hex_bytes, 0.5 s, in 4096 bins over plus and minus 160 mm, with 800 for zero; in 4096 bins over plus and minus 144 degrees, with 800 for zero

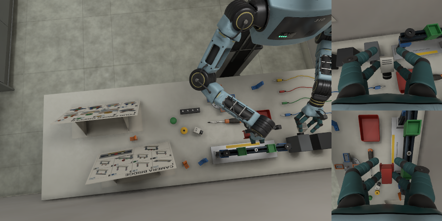R 429 1037 144, 25 97 2, 11 0 -99, 31, tips 18 -24 131, 19 24 131, -19 17 130, -19 -17 130. L 700 1076 174, -3 71 -71, -100 0 5, 38, tips 18 27 131, 19 -27 131, -19 -21 131, -19 20 130. Base. Camera 1315, 1 97 24, 100 -1 0

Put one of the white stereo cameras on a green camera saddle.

851B7E779800800800B88800800800800800800800800800800800800802803802800800800A72800800800800800800800800800800800800800800800
